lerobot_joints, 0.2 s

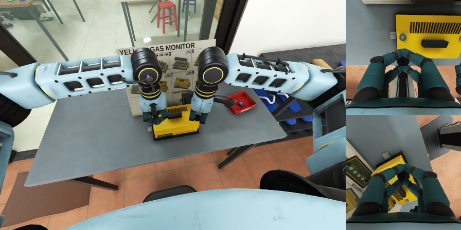R joints 81 53 -80 127 88 -96 -79, 369 -156 135, 0 0 -100, -89 46 0, 0, tips 18 -5 131, 19 7 131, -19 5 131, -19 -7 130. L joints 93 19 -92 104 -87 88 -5, 395 -3 135, -1 0 -100, 0 -100 0, 0, tips 19 2 130, 19 -5 130, -19 -3 129, -19 3 130. Torso joints 683. Base. Head -11 56. Camera 123 -14 550, 55 -11 -83, -19 -98 0
{"right_j1.pos": 81.0, "right_j2.pos": 53.0, "right_j3.pos": -79.6, "right_j4.pos": 127.4, "right_j5.pos": 87.8, "right_j6.pos": -95.8, "right_j7.pos": -78.8, "right_grip.pos": 0, "right_thumb_x.pos": 18.5, "right_thumb_y.pos": -4.5, "right_thumb_z.pos": 130.8, "right_index_x.pos": 18.6, "right_index_y.pos": 6.8, "right_index_z.pos": 131.0, "right_middle_x.pos": -18.6, "right_middle_y.pos": 4.9, "right_middle_z.pos": 131.1, "right_ring_x.pos": -18.6, "right_ring_y.pos": -6.7, "right_ring_z.pos": 130.5, "left_j1.pos": 92.7, "left_j2.pos": 18.9, "left_j3.pos": -91.8, "left_j4.pos": 103.8, "left_j5.pos": -87.5, "left_j6.pos": 88.4, "left_j7.pos": -5.4, "left_grip.pos": 0, "left_thumb_x.pos": 19.3, "left_thumb_y.pos": 1.5, "left_thumb_z.pos": 130.0, "left_index_x.pos": 18.6, "left_index_y.pos": -4.8, "left_index_z.pos": 130.2, "left_middle_x.pos": -18.6, "left_middle_y.pos": -3.1, "left_middle_z.pos": 129.1, "left_ring_x.pos": -18.6, "left_ring_y.pos": 3.1, "left_ring_z.pos": 129.5, "t1.pos": 682.6, "forward.pos": 0.0, "left.pos": 0.0, "turn_left.pos": 0.0, "pan.pos": -10.9, "tilt.pos": 56.0}

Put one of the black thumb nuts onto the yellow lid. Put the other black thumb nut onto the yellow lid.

{"right_j1.pos": 81.6, "right_j2.pos": 50.6, "right_j3.pos": -79.5, "right_j4.pos": 121.0, "right_j5.pos": 87.3, "right_j6.pos": -96.2, "right_j7.pos": -114.3, "right_grip.pos": 0, "right_thumb_x.pos": 18.3, "right_thumb_y.pos": 3.3, "right_thumb_z.pos": 127.4, "right_index_x.pos": 18.6, "right_index_y.pos": -6.6, "right_index_z.pos": 124.6, "right_middle_x.pos": -18.6, "right_middle_y.pos": -6.8, "right_middle_z.pos": 125.5, "right_ring_x.pos": -18.6, "right_ring_y.pos": 4.2, "right_ring_z.pos": 125.3, "left_j1.pos": 91.9, "left_j2.pos": 17.5, "left_j3.pos": -92.5, "left_j4.pos": 96.4, "left_j5.pos": -88.6, "left_j6.pos": 87.8, "left_j7.pos": -11.2, "left_grip.pos": 0, "left_thumb_x.pos": 18.7, "left_thumb_y.pos": -4.1, "left_thumb_z.pos": 127.0, "left_index_x.pos": 18.6, "left_index_y.pos": 5.1, "left_index_z.pos": 125.1, "left_middle_x.pos": -18.6, "left_middle_y.pos": 5.1, "left_middle_z.pos": 124.7, "left_ring_x.pos": -18.6, "left_ring_y.pos": -6.9, "left_ring_z.pos": 124.5, "t1.pos": 682.6, "forward.pos": 0.0, "left.pos": -0.1, "turn_left.pos": 0.0, "pan.pos": -11.0, "tilt.pos": 56.0}
